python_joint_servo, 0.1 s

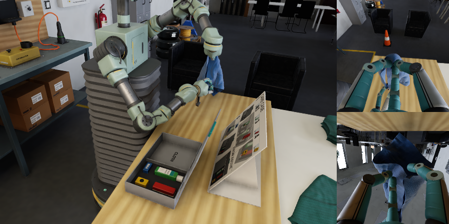R joints 38 20 -56 107 -131 33 95, 498 130 165, 35 93 -14, -83 37 42, 27, tips 0 -10 147, 39 22 147, -9 5 147. L joints 128 -10 -141 80 -118 142 35, 488 160 347, -7 88 -47, 84 31 45, 0, tips 0 8 147, 6 -6 145, -7 3 145. Torso joints 417. Base. Camera 650 -1175 737, -25 82 -51, 95 31 4
right.servo_j([0.671, 0.353, -0.972, 1.869, -2.286, 0.570, 1.652])
right.gripper.move(0.027)
right.move_thumb(0.000, -0.010, 0.147)
right.move_index(0.039, 0.022, 0.147)
right.move_middle(-0.009, 0.005, 0.147)
left.servo_j([2.241, -0.175, -2.453, 1.396, -2.053, 2.485, 0.612])
left.gripper.move(0.000)
left.move_thumb(0.000, 0.008, 0.147)
left.move_index(0.006, -0.006, 0.145)
left.move_middle(-0.007, 0.003, 0.145)
torso.move(0.417)
base.move(0.000, 0.000, 0.000)

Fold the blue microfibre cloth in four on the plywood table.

right.servo_j([0.670, 0.353, -0.971, 1.869, -2.288, 0.571, 1.653])
right.gripper.move(0.022)
right.move_thumb(0.000, -0.009, 0.146)
right.move_index(0.030, 0.017, 0.147)
left.gripper.move(0.040)
left.move_thumb(0.000, -0.023, 0.124)
left.move_index(-0.026, 0.016, 0.115)
left.move_middle(0.027, 0.016, 0.114)
